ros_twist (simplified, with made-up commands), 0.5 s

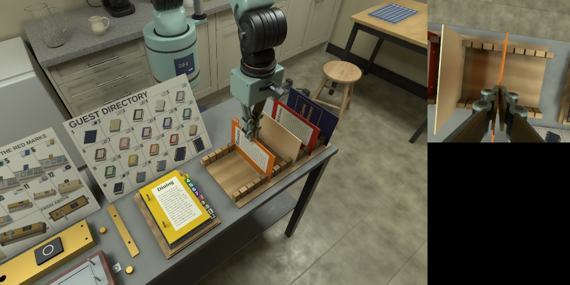R 891 -170 1013, 0 0 -100, 0 -100 0, 2. Base. Camera 1310 -580 1618, -56 36 -74, 57 82 -4

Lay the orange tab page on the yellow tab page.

twist: {linear: {x: 0.000, y: 0.000, z: 0.134}, angular: {x: 0.00, y: 0.00, z: 0.00}}
gripper: {position: 0.000}
cmd_vel: {linear: {x: 0.000, y: 0.000}, angular: {z: 0.000}}
